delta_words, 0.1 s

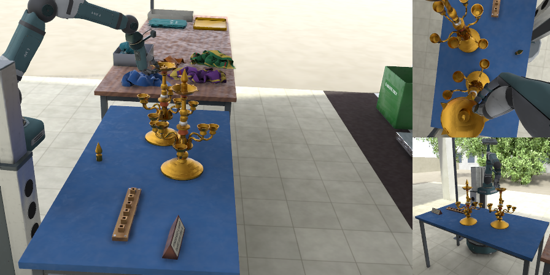R -193 578 1934, 57 50 66, -24 86 -45, 1, tips 15 38 125, 21 55 124, 4 53 126. Base. Camera 931, 2 42 91, 100 -4 0

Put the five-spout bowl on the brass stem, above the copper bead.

R right 0 open 21t500489499i500512501m500513500 B500500500
